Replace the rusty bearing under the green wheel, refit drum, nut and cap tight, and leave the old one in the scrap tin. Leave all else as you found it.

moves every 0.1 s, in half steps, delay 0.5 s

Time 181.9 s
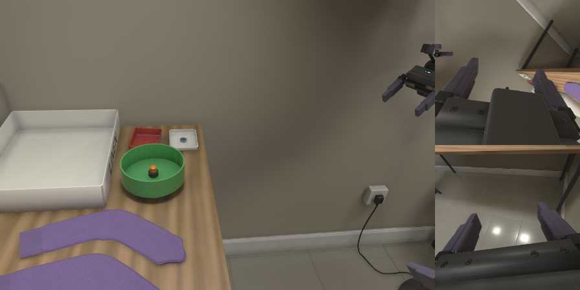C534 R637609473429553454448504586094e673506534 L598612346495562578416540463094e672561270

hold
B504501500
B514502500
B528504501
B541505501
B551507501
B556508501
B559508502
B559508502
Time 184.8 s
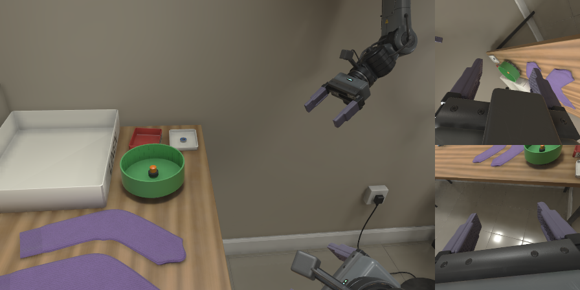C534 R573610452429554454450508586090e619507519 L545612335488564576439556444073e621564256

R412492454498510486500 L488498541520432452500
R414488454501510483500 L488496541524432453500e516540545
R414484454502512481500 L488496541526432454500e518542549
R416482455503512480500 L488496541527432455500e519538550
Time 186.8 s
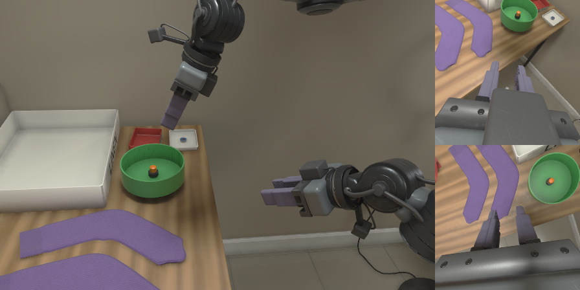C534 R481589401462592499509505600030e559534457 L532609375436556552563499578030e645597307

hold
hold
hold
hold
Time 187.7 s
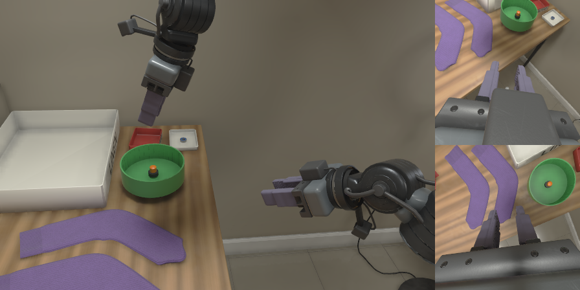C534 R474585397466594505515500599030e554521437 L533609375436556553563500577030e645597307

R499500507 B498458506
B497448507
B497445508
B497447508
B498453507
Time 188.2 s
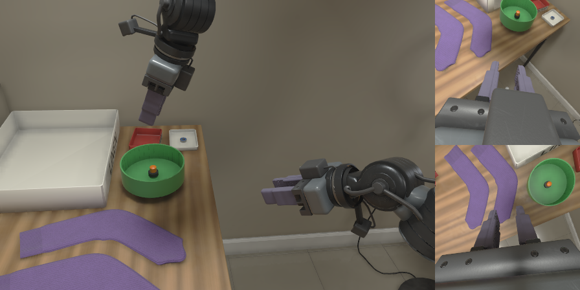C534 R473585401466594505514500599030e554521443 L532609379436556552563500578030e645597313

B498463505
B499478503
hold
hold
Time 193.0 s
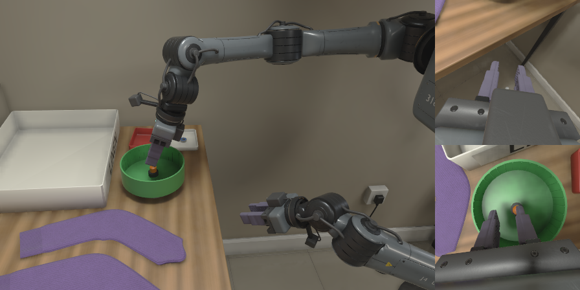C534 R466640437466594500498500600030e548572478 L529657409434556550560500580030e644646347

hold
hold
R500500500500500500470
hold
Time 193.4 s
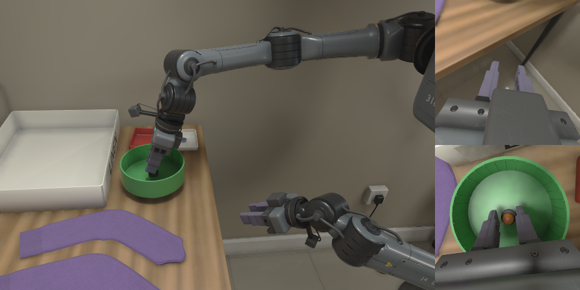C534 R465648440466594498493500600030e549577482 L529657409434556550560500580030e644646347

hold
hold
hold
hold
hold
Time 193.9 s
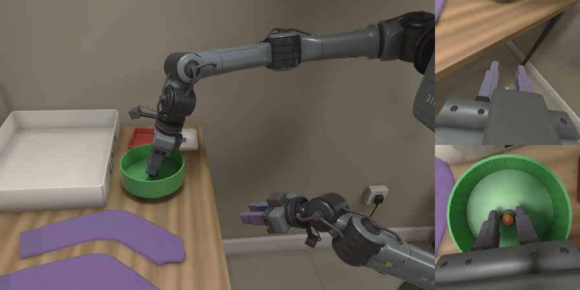C534 R465649440466594498493500600030e549578482 L529657409434556550560500580030e644646347

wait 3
R498500499
hold
hold
R507494501
R519488505
R535490510
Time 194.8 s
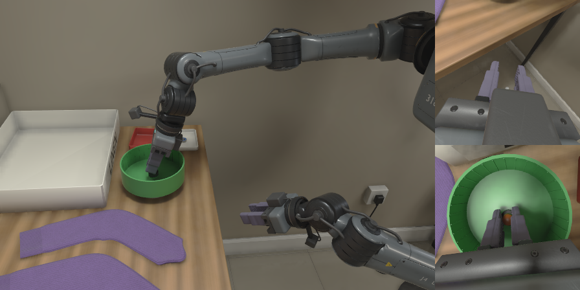C534 R465649440466594498493500600017e549577482 L529657409434556550560500580030e644646347

R550494514
R557496514
R557498514
R554498512e513496548
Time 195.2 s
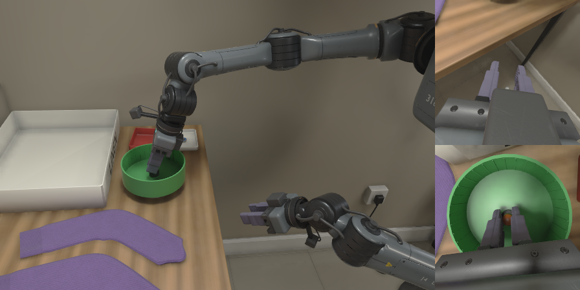C534 R466649440466594498493500600017e550578482 L529657409434556550560500580030e644646347

R550500511e511486544
R534504509e506486528
R518508504e503492512
R506504499e500496503
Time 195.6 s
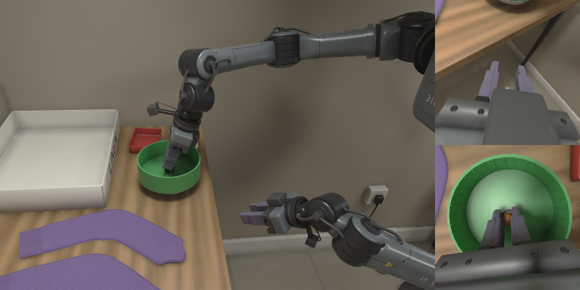C534 R477648443465594498493500600017e552580494 L529657409434556550560500580030e644646347

hold
hold
hold
hold
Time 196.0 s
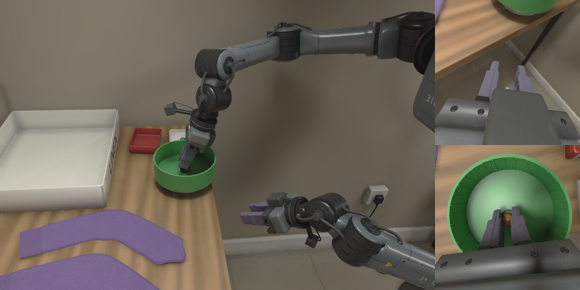C534 R486649445466594498493500600017e555579504 L529657409434556550560500580030e644646347

hold
R498500499500500500540
R498500499500500500540
R500500500500500500540
R500500500500500500540
R500500500500500500540
R500500500500500500540
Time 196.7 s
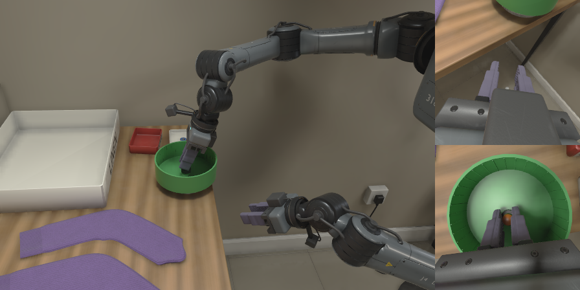C534 R487649445466594498493500600017e555579504 L529657409434556550560500580030e644646347

hold
hold
hold
hold
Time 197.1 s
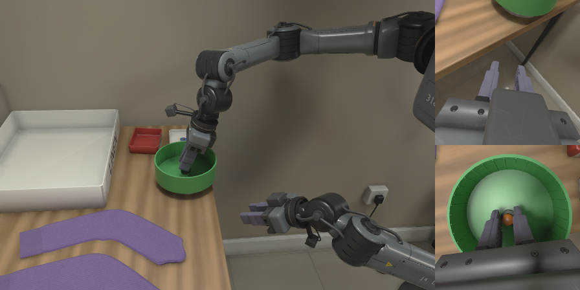C534 R487649445466594498493500600030e555579504 L529657409434556550560500580030e644646347

R502500501498502499500
R500500503491512495500e499490504
R500502503485524491500e499482507
R500500503475536486500e498480506
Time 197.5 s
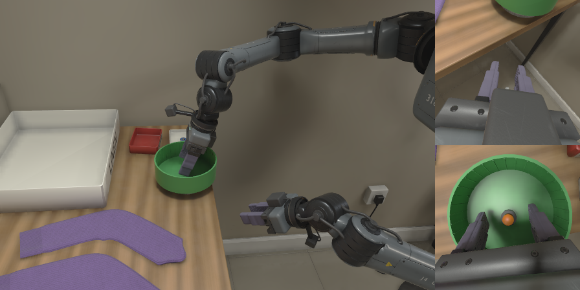C534 R487649445466594498493500600070e555579504 L529657409434556550560500580030e644646347

R500500500471544482500 L496496502
R502500501470548477500 L487484510498502499500
R503500502471550475500 L476468522497504498500
R500500503472552474500e500496500 L460450532497506498500
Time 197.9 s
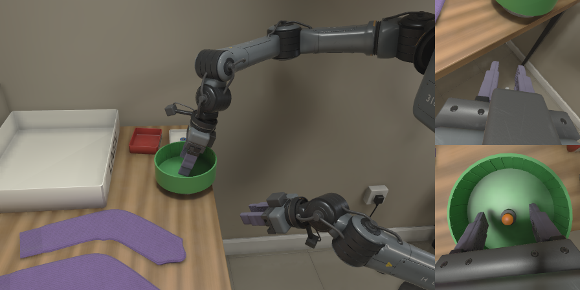C534 R487649445468595496500505600070e555578504 L529657409434556550560500580030e644646347

R500500503474552472500 L451438540496508495500
R500498503476550472500e496492495 L447432545495508494500
R502500501478550470500e496484495 L446430547495508494500
R502498501480550467500e494478488 L448434548495508494500
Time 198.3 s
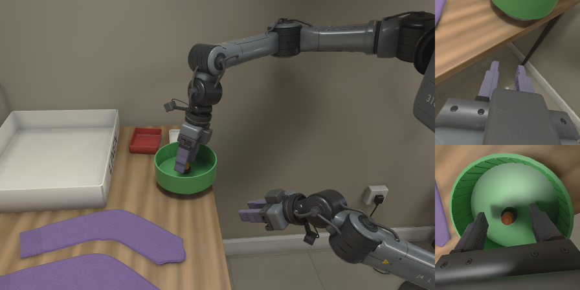C534 R487649446480597484535522591070e555577505 L527655411435557550561500579030e642646347

R503500502481548465500e491478485 L446442547495508496500
R502500504483546464500e490484480 L445468548497508498500
R500500503486544466500e493490477 L445498551498504496500
R502508501490532474500 L453524547498502499500
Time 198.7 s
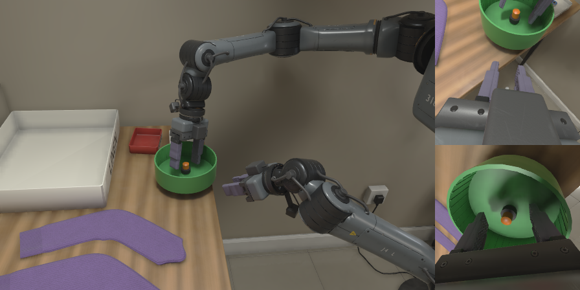C534 R487649446492596472572525565070e554576505 L516641419440561552565500576030e624641356

R502516501494518485500e495500486 L460540542
R503522500498508493500e498502493 L463550537
R503520500e497504498 L463548537
R502516501 L463542535
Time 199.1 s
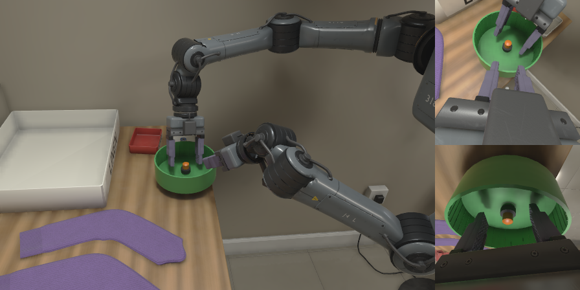C534 R488649447505591460595509531070e552572501 L504632430445564554570500572030e605630366

R502512501 L468538528
R502514501 L478530521
R504518501 L487520513500500500470
L495510504
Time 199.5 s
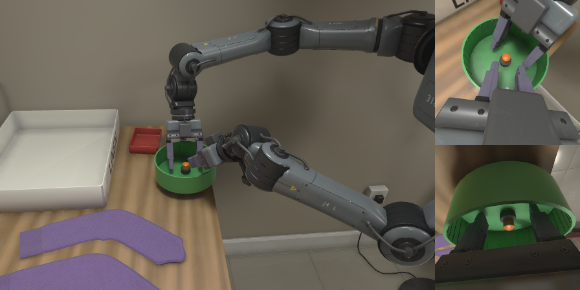C534 R488653447508589455598500518070e551572498 L495640440446565554570500571030e598624367

L500504500
hold
hold
L501500498
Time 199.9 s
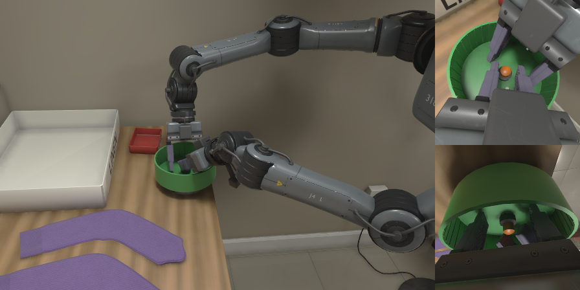C534 R488654447508589455598500518070e552572498 L488647446445564554570500571030e593619370

hold
hold
hold
hold
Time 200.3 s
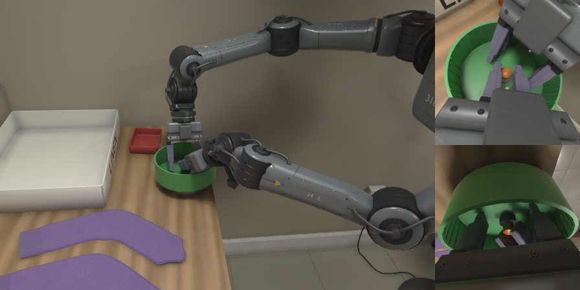C534 R488654447508589455598500518070e552573498 L487648446445564554570500571018e593618370

R506522499 L502494501
R507528501 L502488501
R509534502 L502482501
R510540500 L502474501
L502466501
R512540501 L506468499
L508494493
hold
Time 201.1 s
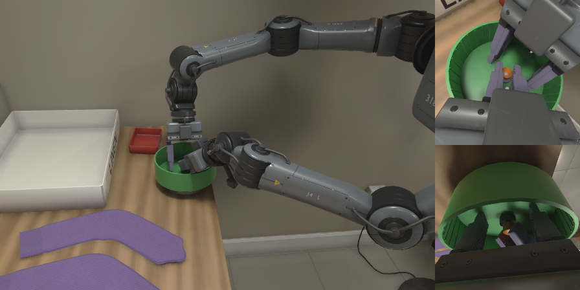C534 R488654447508589455598500518070e552573499 L487648446446565553570500571017e593618370

hold
L506504499
L508502496
L515488484500496500500
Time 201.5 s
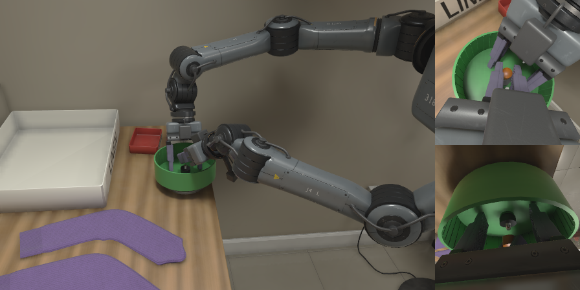C534 R488654447508589454598501518070e552573499 L487642447445564554570500571017e592617371

R512538501 L521476466498492499500
R510526500 L518470441498482496500
R506514499501500498500 L508472415498470493500
R503500500500500500500 L495486405496460495500
R498490499502500501500 L483506408497454498500
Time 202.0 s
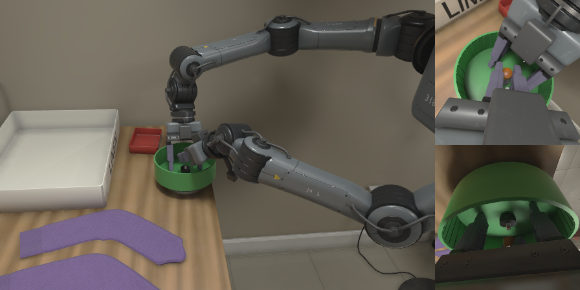C534 R488654447508588454598501519070e552573499 L487642446445564554570500571017e592617371

R497490498513500503500 L475528415499452502500
R498494496526500505500 L469548423502454504500
R502500491542500508500 L474570439502464504500
R503502490552500508500e482460438 L482582458501476506500
